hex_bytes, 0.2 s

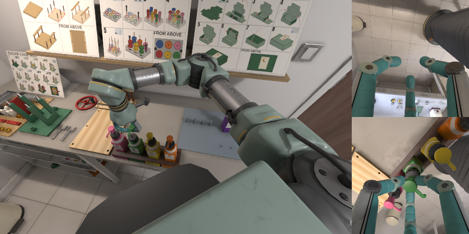R -182 449 317, -1 99 12, 1 12 -99, 21, tips 0 -19 146, 16 9 146, -16 9 146. L -487 109 -38, 0 100 0, 88 0 47, 40, tips 0 28 146, 24 -14 146, -24 -14 146. Head -25 50. Camera 693, 0 77 64, 100 0 0

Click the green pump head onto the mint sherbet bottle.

7A281F80D800800800F378008008008008008008008008008007FB801800800800B83800800800800800800800800800800800
